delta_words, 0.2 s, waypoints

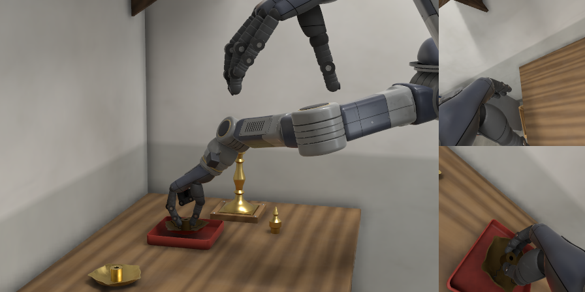R -75 483 1487, 1 100 0, -97 0 23, 15, tips 15 33 124, 24 62 125, 6 63 125, -10 43 56, -22 42 51. L 77 83 784, 0 100 0, 100 0 7, 96, tips 15 12 123, 21 -106 124, 4 -106 125, -13 -107 122, -28 -104 102. Base. Camera 528, 0 20 98, 100 -1 0

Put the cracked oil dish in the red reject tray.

R down 11 tipaway 0 close 15t501520493i498491497m500489496r500500500l500500500 L right 0 tipaway 0 B500500500
